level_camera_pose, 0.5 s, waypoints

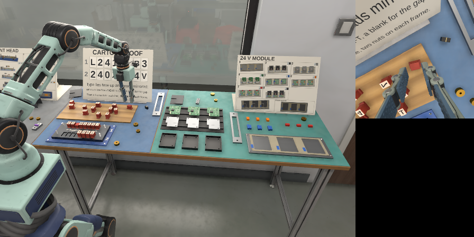R -281 680 1125, 0 100 0, 94 0 -35, 31. Base. Camera 746, -1 59 81, 100 2 0
R430670531500600500594500465031 B500500500

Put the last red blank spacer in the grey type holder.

R430677532501600501594500466031
